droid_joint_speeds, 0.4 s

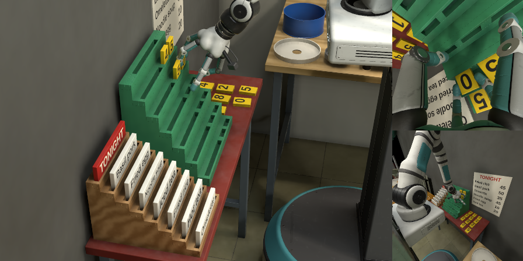R joints -16 29 135 34 -23 -13, 552 86 219, 61 -5 -79, 79 -8 61, 66, tips 0 -39 146, 98 -32 141, 26 33 146, -27 33 146, -98 -32 140. Torso joints 779. Base. Camera 287 1773 1191, 12 -81 -58, -99 -14 -1

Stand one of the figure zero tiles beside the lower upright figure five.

[0.00, 0.01, 0.00, -0.01, -0.01, 0.02, 0.60, 0.000, 0.000, 0.000, 0.000, 0.000, 0.000, 0.000, 0.000, 0.000, 0.000, 0.000, 0.000, 0.000, 0.000, 0.000, 0.000, 0.000, 0.000, 0.000]
